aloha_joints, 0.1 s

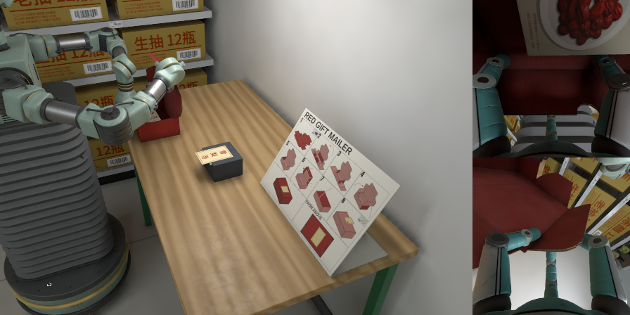R joints 82 47 -71 93 -67 55 121, 573 -85 256, 21 90 -37, 11 36 93, 28, tips 0 -28 143, 16 14 141, -14 8 139. L joints 86 18 -97 110 -122 101 0, 395 25 19, -8 0 -100, 50 -87 -4, 138, tips 0 77 146, 66 -38 146, -66 -38 147. Torso joints 310. Base. Camera 258 -1447 828, 33 75 -58, 92 -40 0
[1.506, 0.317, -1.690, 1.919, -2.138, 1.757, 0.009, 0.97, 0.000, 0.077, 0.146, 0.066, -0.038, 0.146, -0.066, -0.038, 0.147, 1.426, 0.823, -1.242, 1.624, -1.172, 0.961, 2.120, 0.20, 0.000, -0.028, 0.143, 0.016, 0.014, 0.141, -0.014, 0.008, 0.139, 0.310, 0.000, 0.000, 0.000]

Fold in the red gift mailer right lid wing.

[1.479, 0.320, -1.695, 1.877, -2.112, 1.742, -0.037, 0.86, 0.000, 0.075, 0.147, 0.063, -0.029, 0.148, -0.065, -0.038, 0.147, 1.408, 0.863, -1.245, 1.736, -1.268, 0.844, 2.056, 0.24, 0.000, -0.030, 0.144, 0.022, 0.015, 0.144, -0.023, 0.014, 0.144, 0.310, 0.000, 0.000, 0.000]
